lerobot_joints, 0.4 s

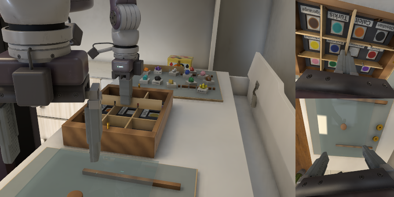R joints 46 43 24 91 0 22 28, 341 -480 172, 0 0 -100, 96 27 0, 94. L joints -45 37 63 64 0 15 45, 311 -60 74, 0 0 -100, 0 100 0, 3. Torso joints 823. Base. Camera 519 -747 361, -19 91 -37, 98 22 2
{"right_j1.pos": 46.0, "right_j2.pos": 42.9, "right_j3.pos": 23.6, "right_j4.pos": 91.2, "right_j5.pos": 0.3, "right_j6.pos": 22.0, "right_j7.pos": 28.0, "right_grip.pos": 100, "left_j1.pos": -44.7, "left_j2.pos": 37.1, "left_j3.pos": 63.3, "left_j4.pos": 64.2, "left_j5.pos": -0.4, "left_j6.pos": 15.1, "left_j7.pos": 45.0, "left_grip.pos": 3, "t1.pos": 822.8, "forward.pos": 0.0, "left.pos": 0.0, "turn_left.pos": 0.0}

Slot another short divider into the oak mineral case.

{"right_j1.pos": 46.0, "right_j2.pos": 43.0, "right_j3.pos": 23.6, "right_j4.pos": 91.2, "right_j5.pos": 0.3, "right_j6.pos": 22.0, "right_j7.pos": 28.0, "right_grip.pos": 100, "left_j1.pos": -44.6, "left_j2.pos": 37.6, "left_j3.pos": 63.4, "left_j4.pos": 64.0, "left_j5.pos": -0.7, "left_j6.pos": 14.7, "left_j7.pos": 45.3, "left_grip.pos": 0, "t1.pos": 822.7, "forward.pos": -0.2, "left.pos": 0.1, "turn_left.pos": 0.0}
